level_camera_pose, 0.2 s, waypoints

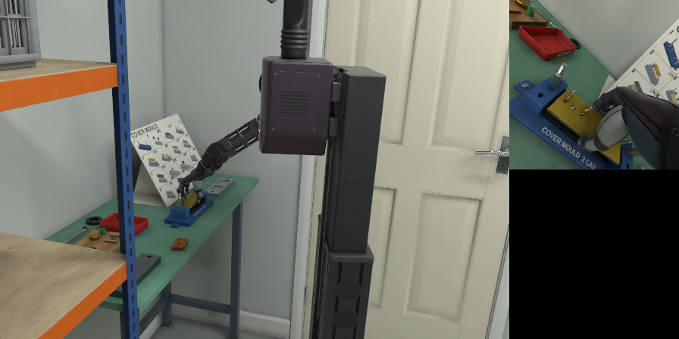R -206 612 1595, 0 100 -1, -96 0 27, 45, tips 13 11 105, 18 68 105, 3 68 105, -10 68 102, -23 64 92. Base. Camera 663, 1 30 96, 100 -4 0
R449653649500600499404500527045t500500500i500500500m500500500r500500500l500500500 B500500500

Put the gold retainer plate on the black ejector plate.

R449656649500600499404500527030t500521496i500487499m500494499r500496500
